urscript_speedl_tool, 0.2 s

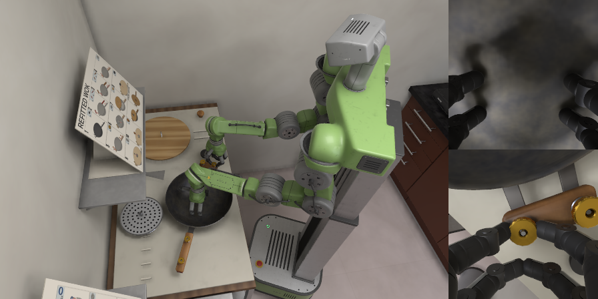R -11 1228 916, -1 100 0, -87 0 49, 17, tips 18 -16 146, 18 17 147, -18 5 142, -18 -5 142. L -86 1297 714, 0 100 0, 17 0 99, 70, tips 18 43 147, 18 -43 146, -18 -43 146, -18 43 146. Base. Camera 1327, 2 78 63, 100 -2 0

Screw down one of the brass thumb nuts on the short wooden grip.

speedl(in_tool([0.004, -0.013, 0.002, -0.01, 0.00, 0.69]), a=5) # right
rq_move(251) # right
set_thumb([0.000, 0.000, 0.000]) # right
set_index([0.000, 0.000, 0.000]) # right
set_middle([0.000, 0.000, 0.000]) # right
set_ring([0.000, 0.000, 0.000]) # right
speedl(in_tool([0.000, 0.000, 0.000, 0.00, 0.00, 0.00]), a=5) # left
rq_move(117) # left
set_thumb([0.000, 0.000, 0.000]) # left
set_index([0.000, 0.000, 0.000]) # left
set_middle([0.000, 0.000, 0.000]) # left
set_ring([0.000, 0.000, 0.000]) # left
set_base([0.000, 0.000, 0.00])
